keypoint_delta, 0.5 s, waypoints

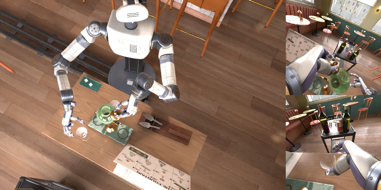R -335 1521 359, 56 71 -43, -61 0 -79, 79, tips 15 0 124, 24 93 125, 6 93 125, -10 41 66, -21 39 59. L -79 1239 380, -80 58 -18, -22 0 98, 6, tips 16 -32 124, 16 -61 126, 7 -46 62, -10 -43 56, -22 -42 50. Base. Camera 2407, 4 93 36, 100 -5 0

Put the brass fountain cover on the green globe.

R500500500502500504497500497t500500500i500500500m500500500r500500499l500500500 L443497518500499510494499521t502487496i502514496m500501501r500500500l500500500
